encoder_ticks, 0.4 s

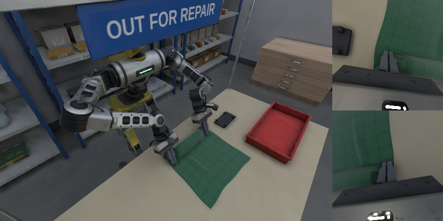R joints 104 40 -122 119 -125 60 -87, 464 -147 23, 48 2 -88, 0 -100 -3, 2. L joints 47 32 -58 117 33 -97 63, 462 110 22, 48 -2 -88, 0 -100 2, 2. Torso joints 331. Base. Camera 750 -460 668, -56 53 -64, 69 73 0
3226,2501,656,3404,631,2733,1054,2,2588,2407,1390,3379,2426,939,2770,2,331,0,0,2048

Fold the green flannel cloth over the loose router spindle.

3226,2496,651,3399,636,2741,1047,18,2592,2406,1387,3372,2429,931,2764,18,331,0,0,2048
